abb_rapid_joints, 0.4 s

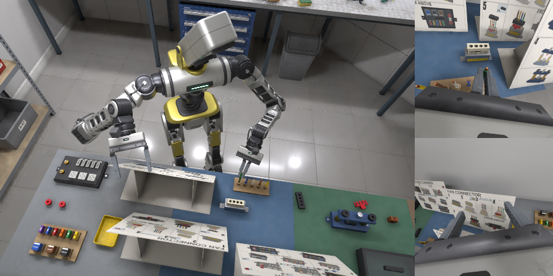R joints 64 65 -18 125 -116 99 40, 454 -331 419, 82 -4 -57, -5 -100 0, 89. L joints 20 39 -32 124 -136 63 5, 450 91 121, 55 -55 -63, -70 -71 0, 6. Torso joints 466. Base. Camera 895 -248 1229, -51 19 -84, 31 95 3
T_ROB_R: MoveAbsJ [63.9,65.1,-17.6,125.1,-116.5,99.4,40.4], vmax, fine, tool0;
T_ROB_R: g_MoveTo 88.8;
T_ROB_L: MoveAbsJ [20.3,38.7,-32.4,124.3,-136.2,62.5,4.8], vmax, fine, tool0;
T_ROB_L: g_MoveTo 5.6;
Set_torso [466.0];
Set_base [0.0,0.0,0.0];

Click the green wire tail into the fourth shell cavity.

T_ROB_L: MoveAbsJ [33.8,27.9,-37.3,112.8,-135.4,67.7,3.2], vmax, fine, tool0;
T_ROB_L: g_MoveTo 0.4;
Set_base [-0.1,0.0,0.0];
